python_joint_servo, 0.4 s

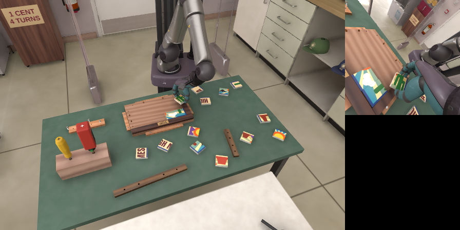R joints -46 22 -32 102 -5 92 154, 373 56 911, 0 0 -100, -76 -65 0, 43, tips 16 18 124, 24 77 126, 7 77 125, -10 43 56, -22 42 51. Torso joints 556. Base. Camera 1212 -4 1675, -69 1 -73, 2 100 0
arm.servo_j([-0.795, 0.380, -0.552, 1.788, -0.093, 1.606, 2.680])
arm.gripper.move(0.043)
arm.move_thumb(0.016, 0.018, 0.124)
arm.move_index(0.024, 0.077, 0.126)
arm.move_middle(0.007, 0.077, 0.125)
arm.move_ring(-0.010, 0.043, 0.056)
arm.move_little(-0.022, 0.042, 0.051)
torso.move(0.556)
base.move(0.000, 0.000, 0.000)

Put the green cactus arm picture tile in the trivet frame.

arm.servo_j([-0.668, 0.443, -0.636, 1.761, 0.073, 1.642, 2.808])
arm.gripper.move(0.029)
arm.move_thumb(0.017, 0.032, 0.122)
arm.move_index(0.023, 0.071, 0.125)
arm.move_middle(0.006, 0.070, 0.124)
arm.move_ring(-0.010, 0.042, 0.056)
arm.move_little(-0.021, 0.041, 0.051)
